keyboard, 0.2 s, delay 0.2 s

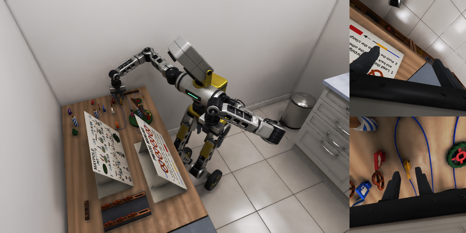R -418 1085 1249, 0 100 0, 95 0 30, 31. L 160 832 665, 0 100 0, 72 0 -69, 110. Base. Camera 1147, 0 72 70, 100 1 0

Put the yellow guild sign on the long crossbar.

R> d1 f10
